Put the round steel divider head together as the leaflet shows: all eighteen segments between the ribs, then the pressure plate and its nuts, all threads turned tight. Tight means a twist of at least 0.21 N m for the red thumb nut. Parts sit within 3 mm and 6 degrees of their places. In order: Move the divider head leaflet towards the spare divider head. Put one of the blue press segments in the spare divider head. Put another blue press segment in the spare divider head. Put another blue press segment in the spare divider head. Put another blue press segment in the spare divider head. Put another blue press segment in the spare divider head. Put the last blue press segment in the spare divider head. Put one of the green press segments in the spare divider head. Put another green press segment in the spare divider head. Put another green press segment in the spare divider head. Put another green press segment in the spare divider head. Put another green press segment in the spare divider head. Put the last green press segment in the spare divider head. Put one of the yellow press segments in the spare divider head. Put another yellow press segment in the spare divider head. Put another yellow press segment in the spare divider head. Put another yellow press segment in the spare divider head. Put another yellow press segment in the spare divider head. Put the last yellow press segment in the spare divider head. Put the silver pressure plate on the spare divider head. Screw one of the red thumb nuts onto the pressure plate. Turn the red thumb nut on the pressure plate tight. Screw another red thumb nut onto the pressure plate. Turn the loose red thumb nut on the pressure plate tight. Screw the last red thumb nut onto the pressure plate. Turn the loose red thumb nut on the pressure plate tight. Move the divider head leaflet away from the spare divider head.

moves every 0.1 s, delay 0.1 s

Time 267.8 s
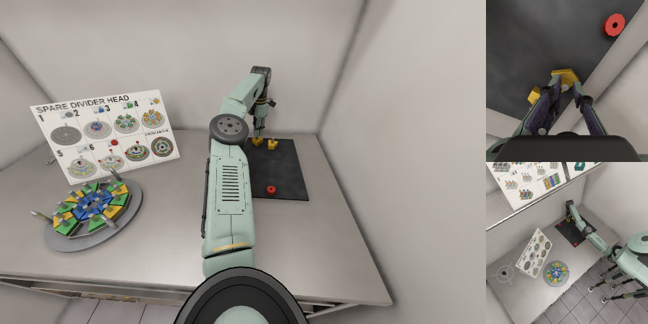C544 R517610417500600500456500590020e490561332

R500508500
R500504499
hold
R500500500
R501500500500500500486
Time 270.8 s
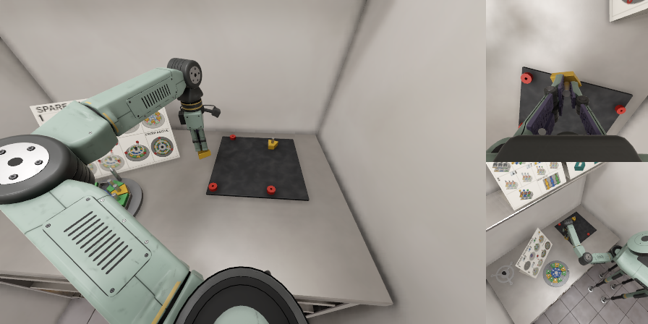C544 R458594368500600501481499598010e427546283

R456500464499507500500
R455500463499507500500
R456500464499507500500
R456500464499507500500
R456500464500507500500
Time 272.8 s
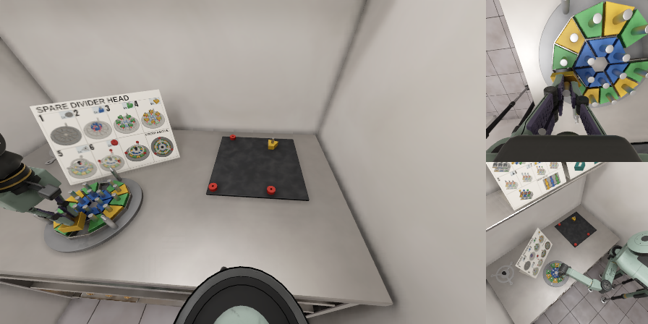C544 R380605302500600500518500598010e416558221

hold
R500500500
R501502500
R501505500
R500506500500499500500
R500506500
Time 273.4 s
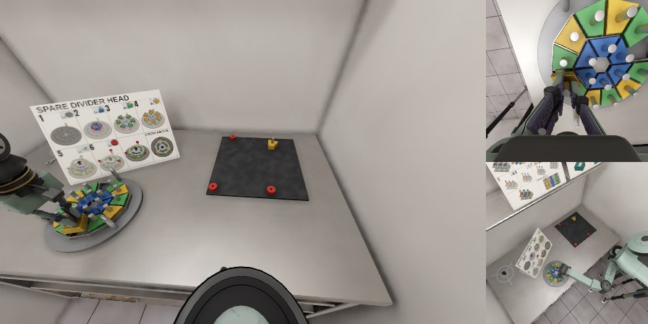C544 R380607302500600500518500598010e416559220

R500505500
R500505500
R500505500
R500506500
R500505500
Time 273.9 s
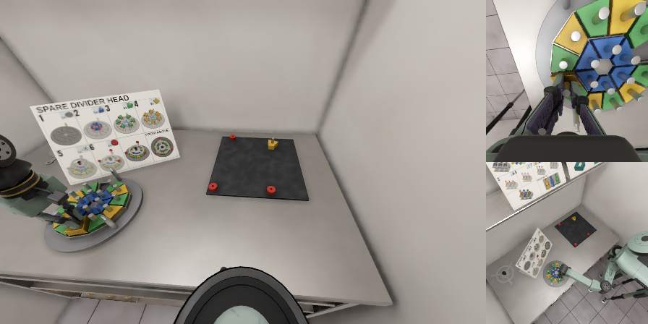C544 R380610302500600500517500599010e416561220

R500505501
R500504501
R500504500
R500504500
R500504500500500500510
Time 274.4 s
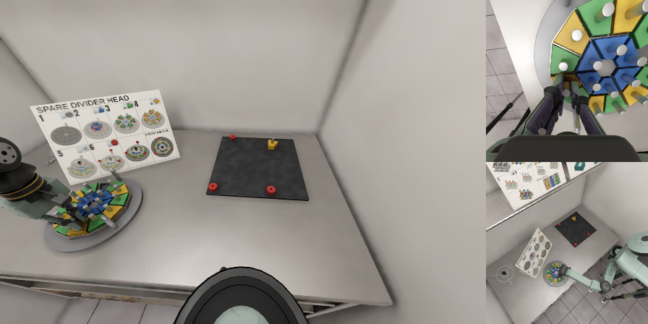C544 R380612302500600500517500598010e415562220

hold
hold
hold
hold
hold
R500491500
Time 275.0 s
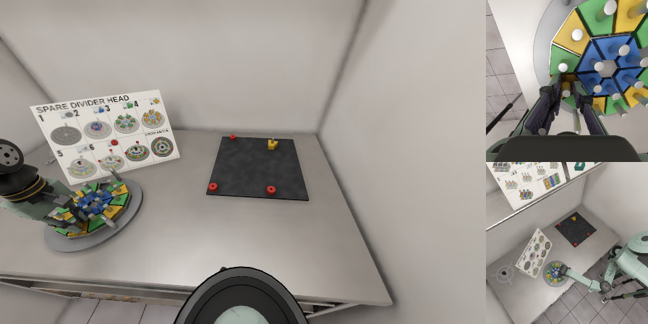C544 R380613302500600500517500598021e415562220

R500480500
R502466501
R506460504
R521471515
R537490525
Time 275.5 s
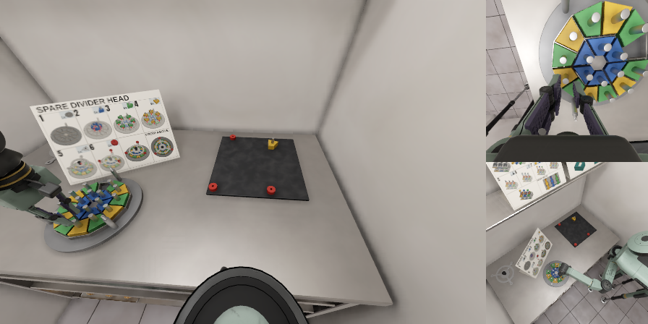C544 R381601303500600500517500599021e416556222

R546500531500501500500
R547500532
R546500531500501499500
R547500531500501499500
R547500531
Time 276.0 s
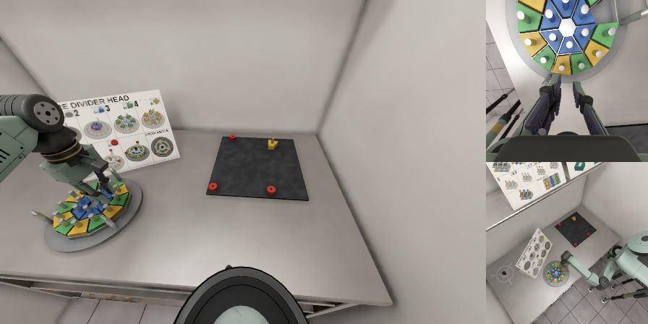C544 R403598318500600500518500598021e416553230

R547500531501501500500
R546501531500502500500e502491531
R547500531e504490534
R546500531500501499500e504493534
R546500531501501499500
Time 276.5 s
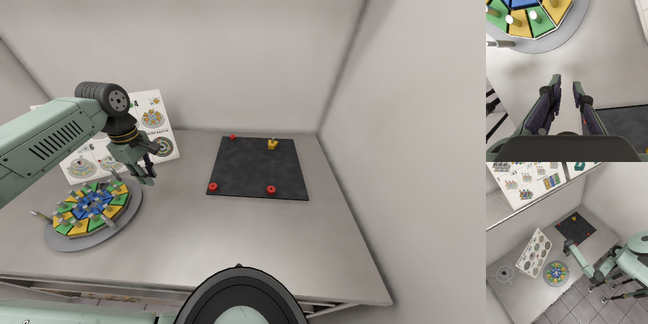C544 R428598335499600499520501598021e416548246

R546500531501502500500
R546500531
R546500531500501499500e509504543
R547500532500501499500e510511546
R547500532501502500500e514507545
